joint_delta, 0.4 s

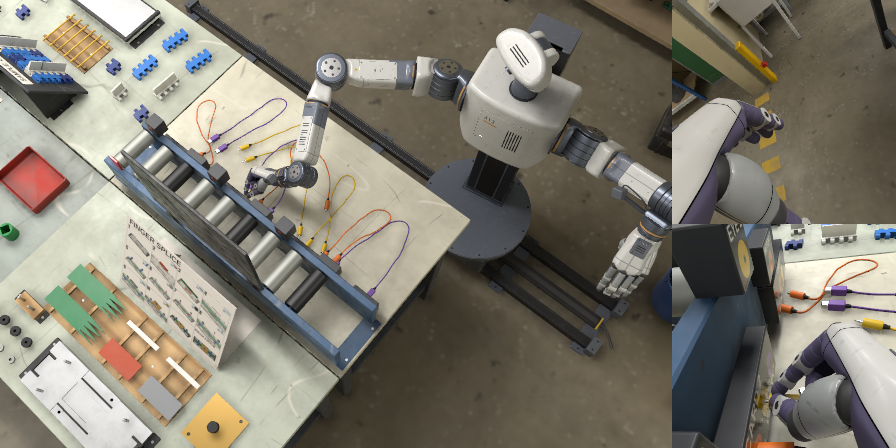R joints 102 64 -118 85 -139 80 -19, 621 -597 63, 63 -28 -72, -39 -92 1, 0, tips 15 42 122, 17 53 125, 7 45 63, -10 43 56, -22 42 51. L joints 129 66 -72 92 91 -110 26, 447 401 417, 0 0 -100, -100 0 0, 96, tips 15 12 123, 21 -106 124, 4 -106 125, -13 -107 122, -28 -104 102. Torso joints 575. Base. Camera 1171 133 1880, -31 -22 -93, -52 85 -3

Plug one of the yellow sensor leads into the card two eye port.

R519557498557506479424508t500487502i498510500m499498511r500497509l501498509 L500498499499499500500500 B500500500
